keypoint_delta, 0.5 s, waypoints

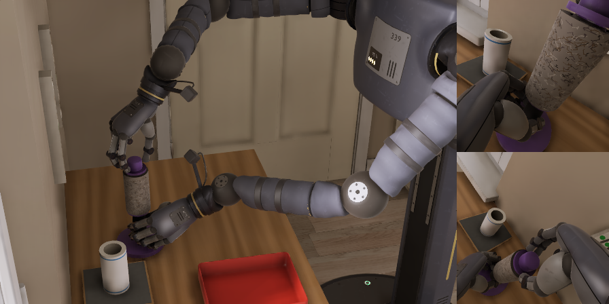R -197 845 1311, 0 100 0, -78 0 -63, 37, tips 16 21 124, 24 73 126, 6 74 125, -10 41 64, -22 39 58. L -201 1014 1309, -71 56 43, 52 1 85, 22, tips 15 -28 124, 22 -63 125, 4 -67 125, -12 -64 121, -27 -62 109. Base. Camera 1067, 0 53 85, 100 0 0

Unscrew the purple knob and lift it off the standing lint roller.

R499500497512500440487500560t500500500i500500500m500500500r500499502l500500500 L501507497492499489508500515t499462482i499519492m500513495r500503499l499500500 B500500500
